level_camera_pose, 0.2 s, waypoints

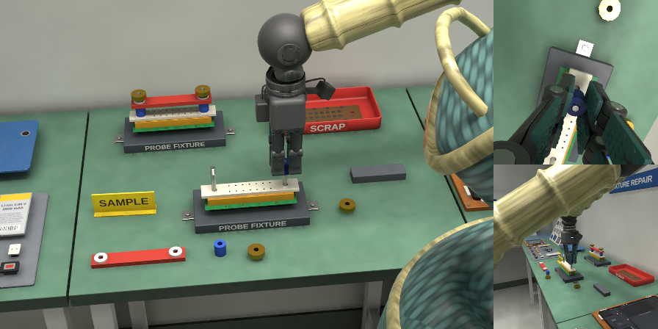R 43 855 1117, 0 100 0, 9 0 -100, 15. Camera 963, -2 61 79, 100 3 0
R511714529500600500509500400015

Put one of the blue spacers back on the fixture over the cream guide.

R511718529500600500509500400010
